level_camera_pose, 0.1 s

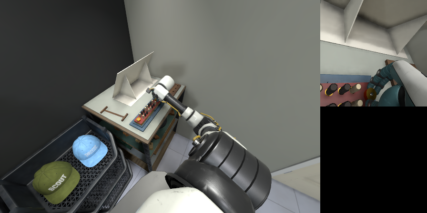R -22 538 594, 0 100 0, -46 0 89, 14, tips 13 32 124, 23 63 126, 5 60 125, -10 43 56, -22 42 51. Base. Head -46 45. Camera 603, 1 72 69, 100 -1 0
R494635398500600500454500589014t500500500i500500500m500500500r500500500l500500500 B500500500 E500500

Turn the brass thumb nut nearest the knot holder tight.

R494634398500600500445500584016t500498500i500502500m500502500l501499501
